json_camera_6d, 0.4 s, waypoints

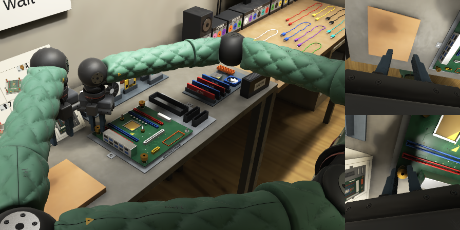R -248 41 1301, -3 82 57, 99 12 -12, 21. L -295 56 1037, -3 82 57, 65 -42 64, 42. Camera 823, 3 -82 -57
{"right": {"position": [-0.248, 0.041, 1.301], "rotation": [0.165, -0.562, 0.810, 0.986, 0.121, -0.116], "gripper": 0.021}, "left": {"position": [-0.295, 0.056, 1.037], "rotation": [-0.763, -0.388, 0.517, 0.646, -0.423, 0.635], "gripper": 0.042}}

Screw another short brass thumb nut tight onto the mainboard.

{"right": {"position": [-0.249, 0.041, 1.300], "rotation": [0.172, -0.562, 0.809, 0.985, 0.125, -0.122], "gripper": 0.034}, "left": {"position": [-0.295, 0.055, 1.037], "rotation": [-0.763, -0.388, 0.517, 0.646, -0.421, 0.636], "gripper": 0.042}}
